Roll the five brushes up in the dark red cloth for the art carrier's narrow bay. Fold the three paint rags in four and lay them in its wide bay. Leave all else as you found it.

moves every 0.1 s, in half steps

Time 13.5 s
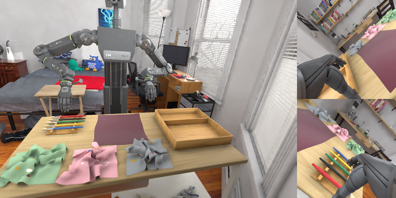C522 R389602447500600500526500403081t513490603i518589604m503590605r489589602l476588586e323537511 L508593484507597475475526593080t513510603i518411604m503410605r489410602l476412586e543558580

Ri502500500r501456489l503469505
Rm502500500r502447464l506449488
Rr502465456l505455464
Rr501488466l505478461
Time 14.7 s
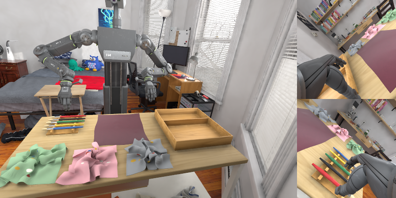C522 R389602447500600500526500403053t513506605i520570606m505573605r491534555l482533550e323537511 L508593484507597475475526593080t513510603i518411604m503410605r489410602l476412586e543558580

Rt500511500i500489500m500488500
Rt500511500i500489500m500488500
Rt500510500i500494500m500492500
Rt500508500i500496500m500495500
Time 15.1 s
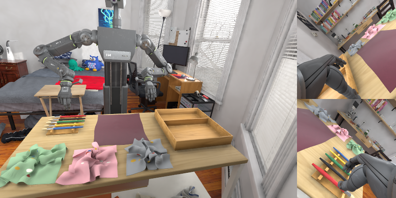C522 R389602447500600500526500403028t513518605i520558606m505560605r491534555l482533550e323537511 L508593484507597475475526593080t513510603i518411604m503410605r489410602l476412586e543558580

Rt500504500m500496500
Rt500501499i500498499m500498499
Rt500506498i500496499m500496499r500500499l500500499
R498502502t500501500i501500500m500499500r500501500
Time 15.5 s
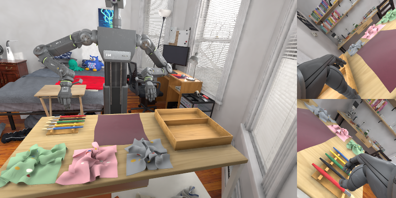C522 R389602447500600500526500403019t513523604i520555605m505556605r492534555l482533550e323537511 L508593484507597475475526593080t513510603i518411604m503410605r489410602l476412586e543558580

R498504502m500500501r500500501
R498506502r500500501
R500508502i500501500m500501500l501500501
R500510500
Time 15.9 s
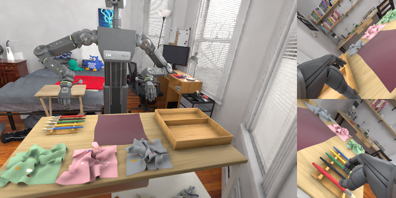C522 R389603447500600500526500403022t513522605i520557605m505557605r492534556l482533550e323538511 L508593484507597475475526593080t513510603i518411604m503410605r489410602l476412586e543558580

R500512500
R498512500
R498514502
R498516502
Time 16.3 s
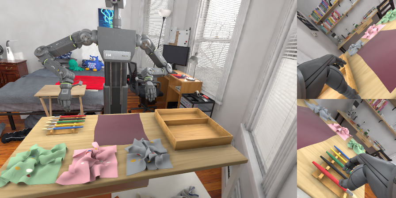C522 R389605447500600500526500403022t513522605i520557605m505557605r492534556l482533550e324539512 L508593484507597475475526593080t513510603i518411604m503410605r489410602l476412586e543558580

R498516502
R498516502
R498514500
R498516500
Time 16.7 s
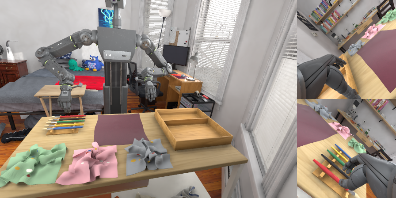C522 R389608447500600500526500403022t513522605i520557605m505557605r492534556l482533550e325541513 L508593484507597475475526593080t513510603i518411604m503410605r489410602l476412586e543558580

R498514500
R498514502
R498512502
R498512502
